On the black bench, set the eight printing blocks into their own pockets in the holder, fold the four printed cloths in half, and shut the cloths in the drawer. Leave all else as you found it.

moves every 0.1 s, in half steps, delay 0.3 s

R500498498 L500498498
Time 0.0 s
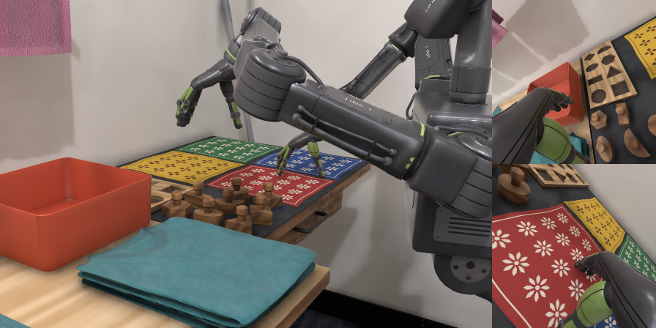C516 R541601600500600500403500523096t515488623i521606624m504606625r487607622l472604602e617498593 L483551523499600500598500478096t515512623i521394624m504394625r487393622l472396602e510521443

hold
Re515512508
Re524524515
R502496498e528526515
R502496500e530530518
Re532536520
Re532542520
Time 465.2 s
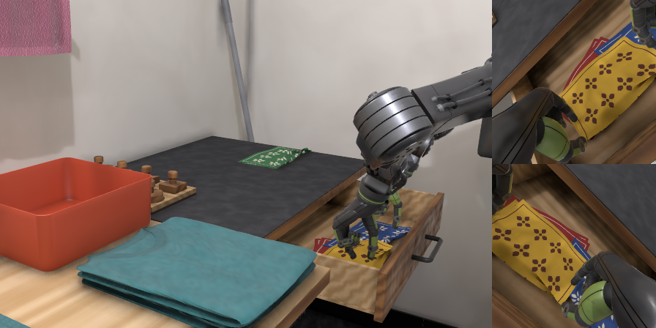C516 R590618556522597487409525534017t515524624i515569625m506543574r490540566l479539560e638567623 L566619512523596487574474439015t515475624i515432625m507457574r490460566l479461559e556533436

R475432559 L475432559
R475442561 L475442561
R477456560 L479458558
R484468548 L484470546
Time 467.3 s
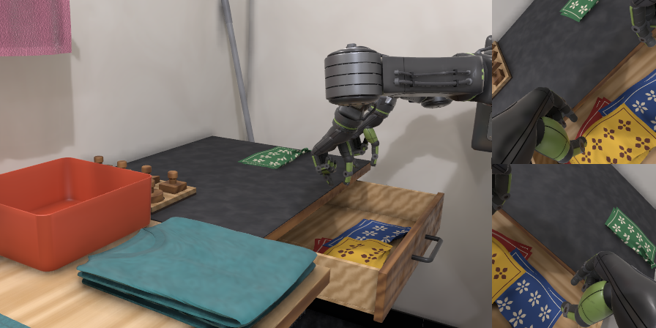C516 R583591593522597486410526536017t515524624i515569625m506543574r490540566l479539560e646548647 L558591550522596485573474437015t515475624i515432625m507457574r490460566l479461559e546521467

hold
hold
hold
hold
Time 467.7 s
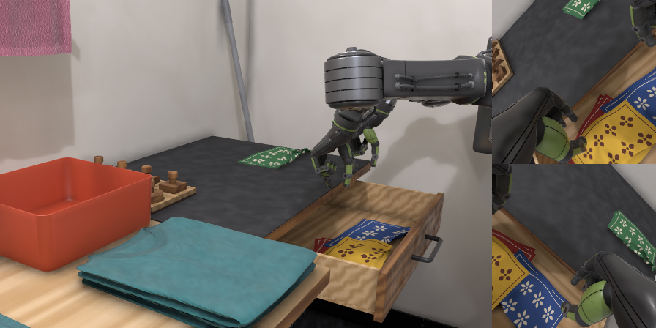C516 R582591591522597487410526536017t515524624i515569625m506543574r490540566l479539560e646548646 L557591548523596486573474437015t515475624i515432625m507457574r490460566l479461559e546521465

R500496520502500502500t500497500i500503500 L500496520502500502500
R495496546 L497496544
R492496568502500504500t500498500 L494494566502500504500
R490494583503498506500 L492492582503500506500
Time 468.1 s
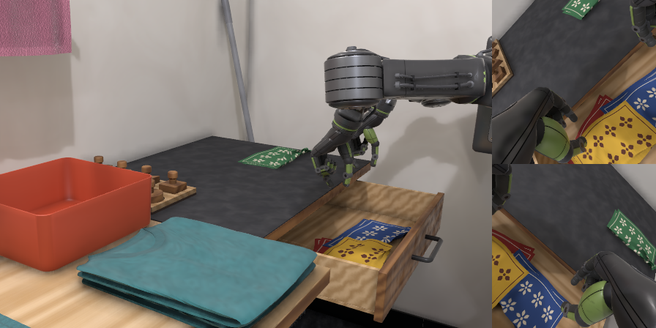C516 R582591591522597487410525536017t515524624i515569625m506543574r490540566l479539560e646548646 L557591548522597486573474437015t515475624i515432625m507457574r490460566l479461559e546521466

R489492591505498509500 L493492590505500507500
R489492595505498509500 L493492592505498507500
R489492593503498506500 L491492592505498509500
R487492595503500506500 L489492593505500509500
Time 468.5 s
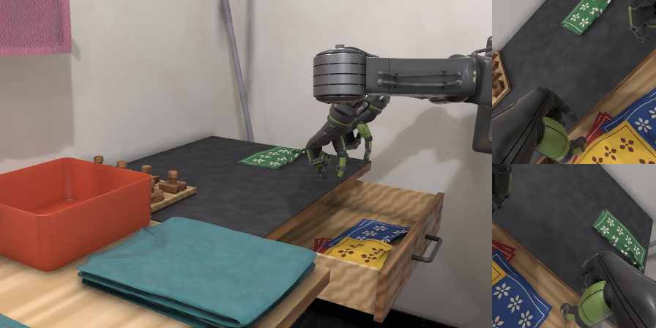C516 R580590607519598489409521536021t515522624i515572625m506543574r490540566l479539560e653546650 L555590564519597488574478437015t515475624i515432625m507457574r490460566l479461559e543521479

R483494595505500509500 L485496593505500509500
R479498592505498509500e519488508 L481498590505500509500
R473502589505498509500e507490505 L475502588507498509500
R465506588505498509500e494498499 L470506585507498507500
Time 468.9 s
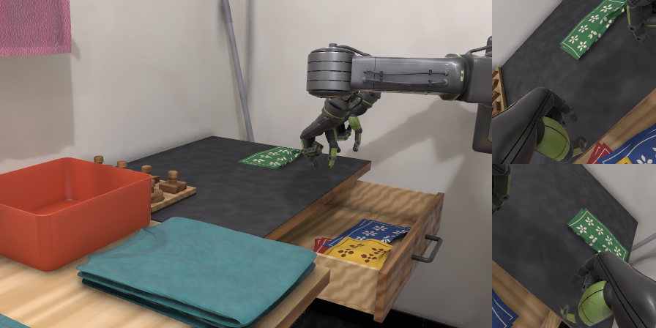C516 R576589628514599492408516536021t515522624i515572625m506543574r490540566l479539560e662544655 L552589585514599491575484436015t515475624i515432625m507457574r490460566l479461559e542522498

R458512584505498509500e482500496 L462512582507498507500
R452514579507500509500e473504491 L454514579507498509500
R451516577507500509500 L451518575505498511500
R451518573505498509500 L451518573505498511500
